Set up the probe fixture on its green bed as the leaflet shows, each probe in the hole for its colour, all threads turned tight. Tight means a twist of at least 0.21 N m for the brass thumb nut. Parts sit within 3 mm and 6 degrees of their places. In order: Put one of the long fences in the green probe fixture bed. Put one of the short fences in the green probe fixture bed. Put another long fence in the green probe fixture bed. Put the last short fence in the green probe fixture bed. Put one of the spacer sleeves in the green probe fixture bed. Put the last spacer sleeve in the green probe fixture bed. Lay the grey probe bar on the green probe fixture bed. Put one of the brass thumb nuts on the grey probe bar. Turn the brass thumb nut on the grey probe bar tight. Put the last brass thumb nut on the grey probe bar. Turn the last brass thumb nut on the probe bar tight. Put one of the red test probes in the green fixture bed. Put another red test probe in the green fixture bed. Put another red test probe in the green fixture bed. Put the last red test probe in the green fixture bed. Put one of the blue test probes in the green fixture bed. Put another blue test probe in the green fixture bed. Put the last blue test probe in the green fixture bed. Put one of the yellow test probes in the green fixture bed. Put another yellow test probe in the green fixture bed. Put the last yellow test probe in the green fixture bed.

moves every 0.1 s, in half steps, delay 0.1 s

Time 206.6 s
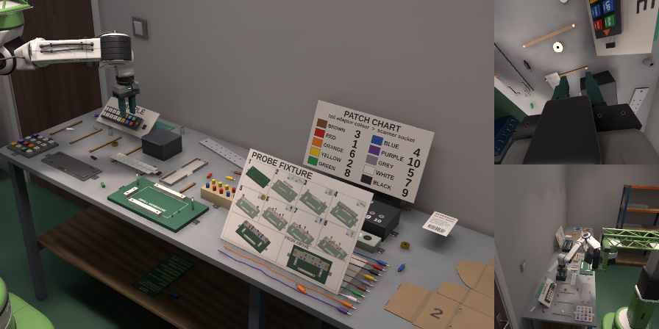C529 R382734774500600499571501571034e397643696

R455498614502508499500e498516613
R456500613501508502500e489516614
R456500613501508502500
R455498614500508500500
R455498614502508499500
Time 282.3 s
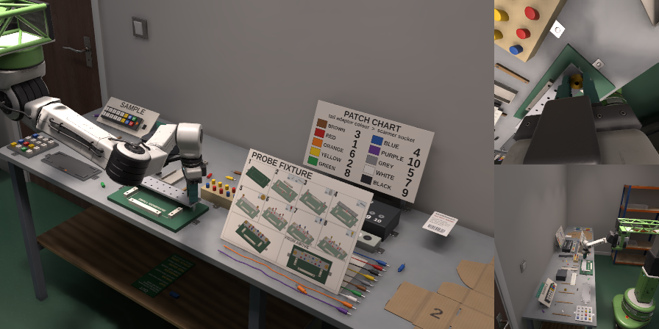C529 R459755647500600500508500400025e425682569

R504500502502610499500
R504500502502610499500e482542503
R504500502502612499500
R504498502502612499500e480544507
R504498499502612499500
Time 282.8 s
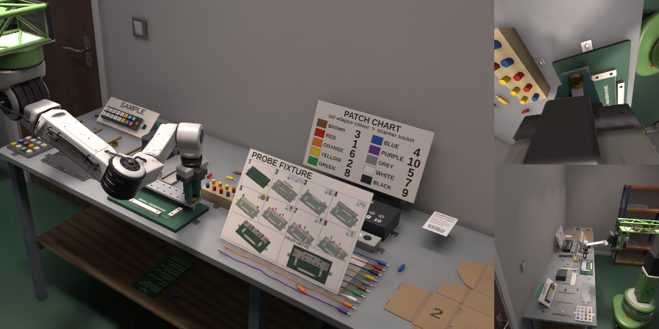C529 R459755647500600499414499449025e421693571

R504498499502604499500e480540510
R504498499502566499500
hold
R504498499502504499500
hold
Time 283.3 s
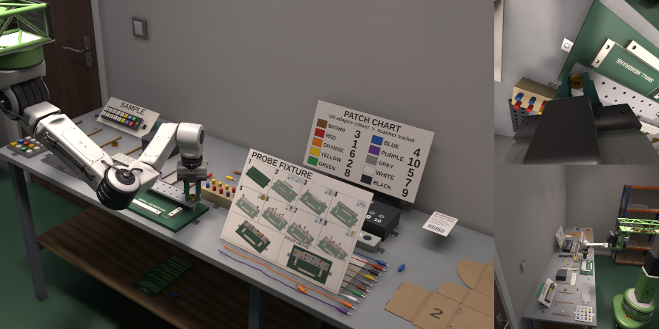C529 R459755647499600500400499496025e418699572

R504498499500500497510
R504498499500500497508
hold
hold
R500500500500498500500
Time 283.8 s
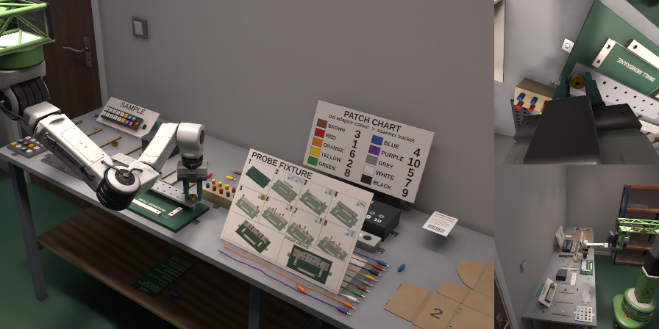C529 R460755647500600500400500497035e418699572

hold
R498500501500490500500
R498500501500450500500
R498500501500406500500e521458488
R500498500499384498500
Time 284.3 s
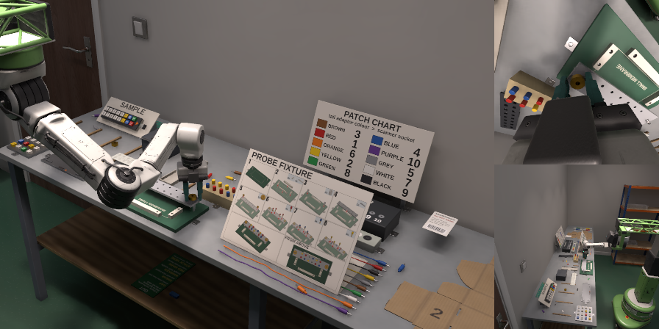C529 R460755647500600500412500453033e420695571

R500498500500380500500e523448491
R498498501500378500500
R500498500500378500500e520450493
R497500500500378500500
R499500498500380500500e516452495
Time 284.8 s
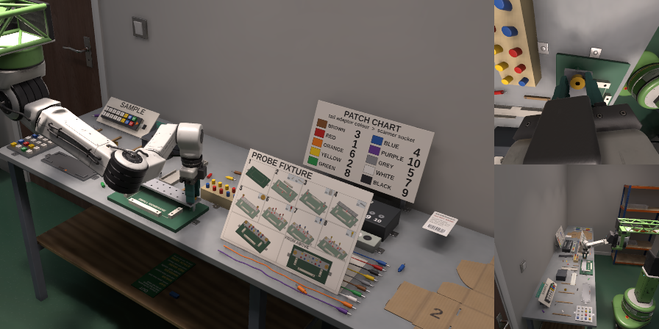C529 R459755647500600500492500400033e425682569

R497500500500380500500
R500498500500378500500
R500500500500378500500e515456504
R502498499500378500500
R500498500500378500500
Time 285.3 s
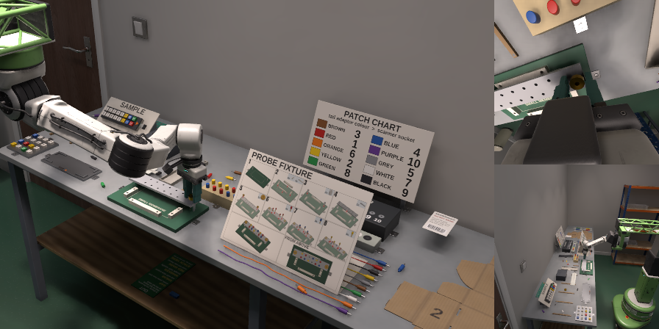C529 R459755647500600500585500448033e429670570

R500500500499378498500e513464511
R499500498499380498500
R499498498500380500500
R500498500500378500500e510464510
R500500500500378500500
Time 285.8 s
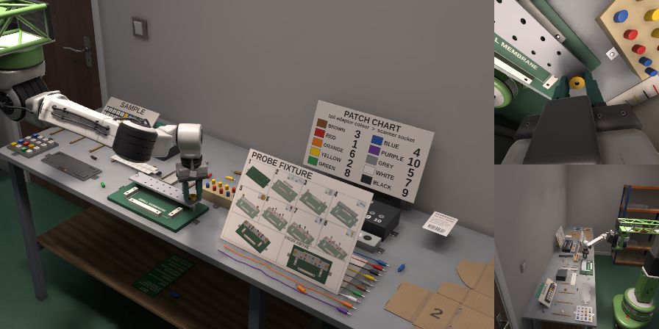C529 R459755647500600500585500553033e432661573

R500500500500378500500
R502498499500378500500e509470516
R500498500500378500500
R500498500502380499500e508468514
R499502498500380500500
